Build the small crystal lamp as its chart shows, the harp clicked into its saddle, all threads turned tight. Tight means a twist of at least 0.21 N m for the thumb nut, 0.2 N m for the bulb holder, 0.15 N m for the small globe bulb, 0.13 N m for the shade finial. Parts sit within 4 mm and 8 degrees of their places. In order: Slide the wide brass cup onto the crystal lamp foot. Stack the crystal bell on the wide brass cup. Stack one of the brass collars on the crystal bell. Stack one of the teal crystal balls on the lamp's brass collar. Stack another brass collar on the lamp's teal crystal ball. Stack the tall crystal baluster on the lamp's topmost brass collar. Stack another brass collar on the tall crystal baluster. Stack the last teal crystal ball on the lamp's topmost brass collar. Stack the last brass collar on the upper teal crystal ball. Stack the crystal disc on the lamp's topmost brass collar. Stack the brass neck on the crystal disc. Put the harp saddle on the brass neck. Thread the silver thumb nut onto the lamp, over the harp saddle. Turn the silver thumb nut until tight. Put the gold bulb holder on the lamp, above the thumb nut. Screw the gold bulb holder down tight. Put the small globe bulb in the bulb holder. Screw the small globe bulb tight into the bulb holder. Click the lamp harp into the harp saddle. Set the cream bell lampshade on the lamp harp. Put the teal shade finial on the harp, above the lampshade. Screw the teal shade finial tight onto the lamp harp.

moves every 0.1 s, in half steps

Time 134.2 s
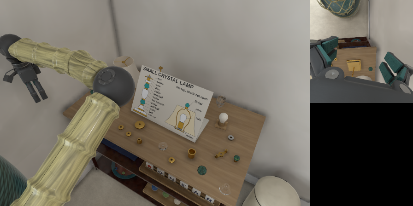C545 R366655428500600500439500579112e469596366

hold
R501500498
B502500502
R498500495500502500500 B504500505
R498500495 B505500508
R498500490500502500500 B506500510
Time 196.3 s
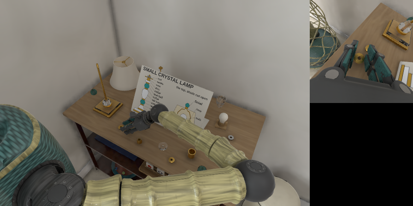C545 R457716427425565517522500598028e566648323

R481408537
R478408545500504500500
R475406550
R474406552502506501500
R472410553502506501500
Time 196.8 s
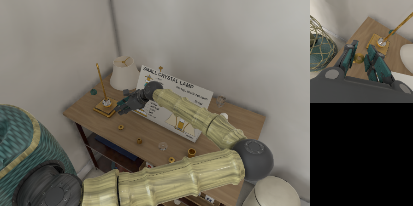C545 R452693438426565519525500597028e564635333

R469410554499508502500
R468412556499510502500
R465416557502510501500
R465418559502510501500
R462418560500510500500
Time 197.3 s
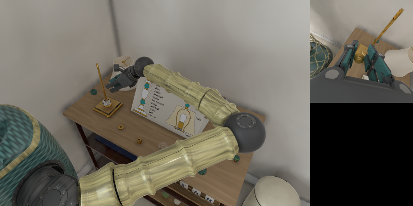C545 R443667455428564525533500594028e559621347

R461418561500508500500
R459422561502506501500
R459428556502504501500
R463436549
R470452537
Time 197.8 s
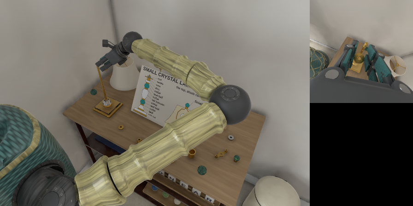C545 R432647471429565529538500593028e549609362

R480468524
R492482514
hold
R498500499
hold
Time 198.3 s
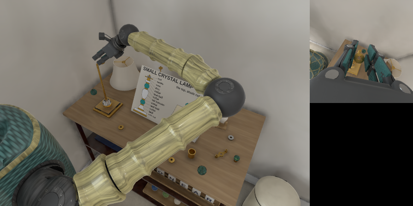C545 R430642475429564529538500593028e547607365

hold
hold
R484500506e489486510
R467500514e480484524
R462502516
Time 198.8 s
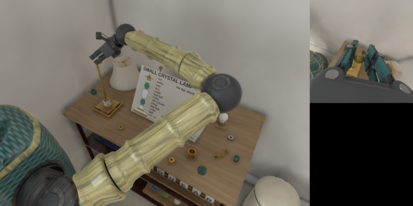C545 R425643477429564529538500593028e545605368

R470506513
R486512507
R497516503
R498516499
R498514499
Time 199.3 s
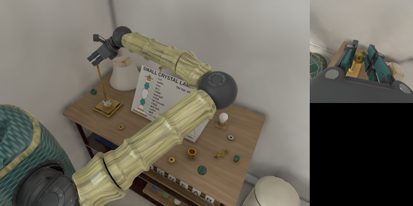C545 R422646478429564529538500593028e543605371

hold
R500502500
hold
hold
R500518500
R500542500
